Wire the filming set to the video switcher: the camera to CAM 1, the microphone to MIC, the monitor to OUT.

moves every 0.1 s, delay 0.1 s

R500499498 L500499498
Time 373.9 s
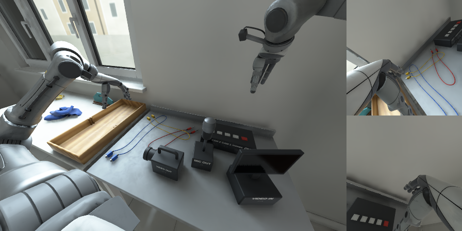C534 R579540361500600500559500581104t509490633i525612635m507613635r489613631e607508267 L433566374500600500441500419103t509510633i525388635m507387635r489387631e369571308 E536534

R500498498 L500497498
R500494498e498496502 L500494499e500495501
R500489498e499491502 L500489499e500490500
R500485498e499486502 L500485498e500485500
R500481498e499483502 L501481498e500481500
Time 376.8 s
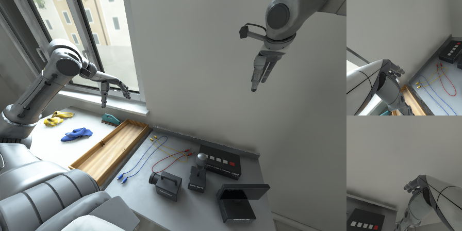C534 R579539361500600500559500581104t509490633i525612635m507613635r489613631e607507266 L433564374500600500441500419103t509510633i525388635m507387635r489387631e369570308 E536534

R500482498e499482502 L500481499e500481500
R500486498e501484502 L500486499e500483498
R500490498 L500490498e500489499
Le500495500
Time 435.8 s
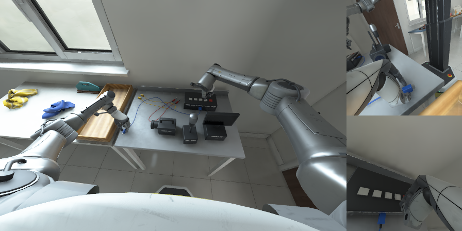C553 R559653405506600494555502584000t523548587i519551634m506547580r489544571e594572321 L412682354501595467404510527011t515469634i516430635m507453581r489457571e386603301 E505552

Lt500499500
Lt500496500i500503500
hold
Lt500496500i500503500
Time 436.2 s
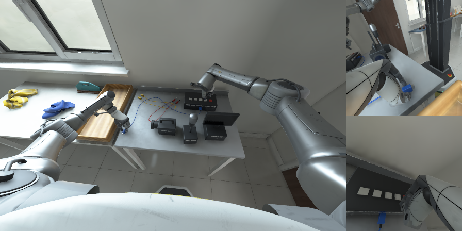C553 R559653405506600494555502584000t523548587i519551634m506547580r489544571e594572321 L412682354501595468404510527008t516466634i516432635m507453581r489457571e386603301 E505552

Lt500496500i500503500
Li500503500
Lt500496500i500504500
Lt501496500
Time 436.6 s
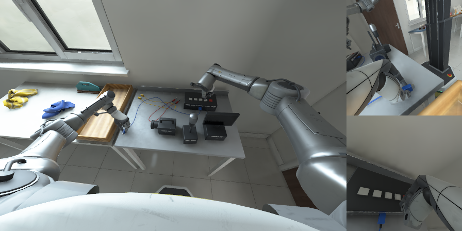C553 R559653405506600494555502584000t523548587i519551634m506547580r489544571e594572321 L412682354501595468404510527002t516462634i517435635m507453581r489457571e386603301 E505552

Lt500499500i500501500
Lt501488496i502511496m500500498r500500498
L501499499t502477490i504523490m500500496r500500497
Lt504469485i506529485r500500497
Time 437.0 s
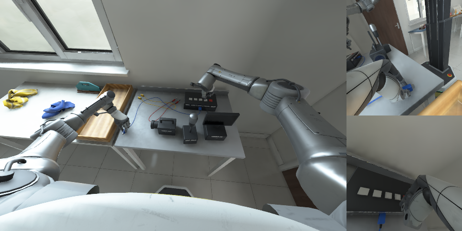C553 R559653405506600494555502584000t523548587i519551634m506547580r489544571e594572321 L412682354501595468404510527000t517460634i517437635m507453579r489457570e386603301 E505552

Lt503471486m500500497r500500497
Lt503471487i506529486m500500497r500500497
Lt503471487m500500497r500500497
Lt503471486m500500497r500499497
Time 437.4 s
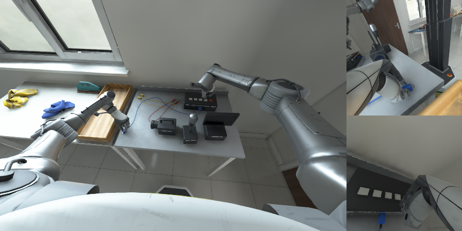C553 R559653405506600494555502584000t523548587i519551634m506547580r489544571e594572321 L412682354501595468404510527000t517459634i517438635m507452576r489456567e386603301 E505552

Lt503470486m500500497r500499497
Lt503470486m500500497r500499497
Lt503471487m500500497r500499497
L501498499t503471487m500500497
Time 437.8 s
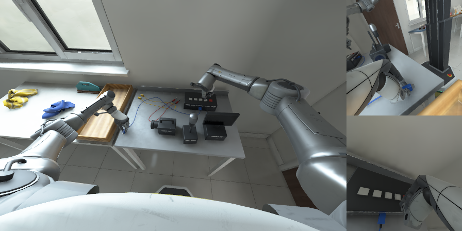C553 R559653405506600494555502584000t523548587i519551634m506547580r489544571e594572321 L412682354501595468404510527000t517459634i517438635m507452572r489455562e386603301 E505552

Lt503471487m500500497r500499498
Lt503471487m500499497r500499499
L501498499t503471487
Lt503471487
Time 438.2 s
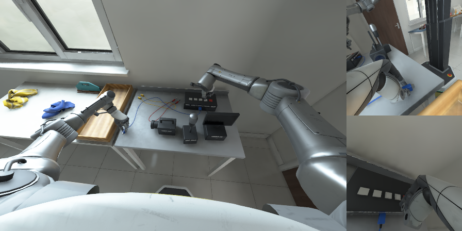C553 R559653405506600494555502584000t523548587i519551634m506547580r489544571e594572321 L412682354501595468404510527000t517459634i517438635m507451568r489454560e386603301 E505552

Lt503471487
L501496499t503471487
L501491498t503471487
L501484498t503471487e494492501
